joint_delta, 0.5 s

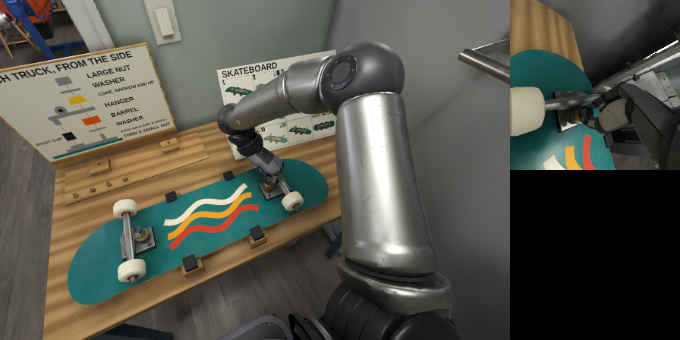R joints 127 22 23 92 131 85 -6, 439 -226 124, 1 0 -100, -80 -60 -1, 5, tips 13 26 104, 14 50 105, 5 36 60, -8 34 53. Torso joints 790. Base. Head -25 52. Camera 119 -33 636, 56 -26 -79, -42 -91 0

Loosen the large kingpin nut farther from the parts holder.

R588508489715200366276495t501518494i503482493m500500496r500500497 B500500500
